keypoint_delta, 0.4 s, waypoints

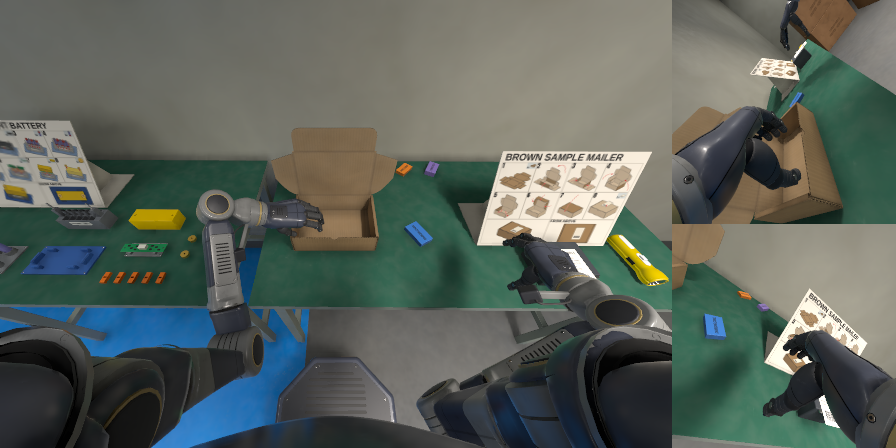R 424 490 251, 6 94 34, 17 -34 92, 90, tips 14 -6 124, 21 99 125, 4 99 125, -12 100 122, -28 99 105. L -83 510 366, 31 90 30, -94 34 -6, 62, tips 15 -8 124, 21 -85 125, 4 -85 125, -13 -86 122, -28 -88 109. Base. Head 0 53. Camera 645, 0 80 61, 100 0 0

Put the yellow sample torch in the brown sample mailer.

R500500500501499505499502496t500500500m500500500r500500500l500501500 L507498464542505440531484456t500500500i500500500m500500500r500500500l500500500 B500500500 E499500
